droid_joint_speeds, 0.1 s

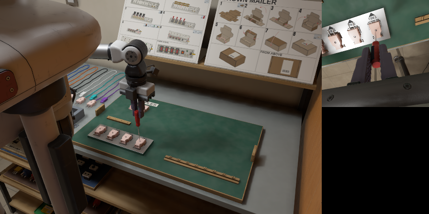R joints -58 97 78 136 76 93 105, 560 -62 971, 0 0 -100, -7 -100 0, 15. Torso joints 632. Base. Camera -130 -481 1505, 76 37 -54, 43 -90 0

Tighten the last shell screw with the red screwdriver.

[-0.02, 0.24, 0.08, 0.00, -0.09, -0.21, -1.97, 0.95, 0.000, 0.000, 0.000, 0.00]
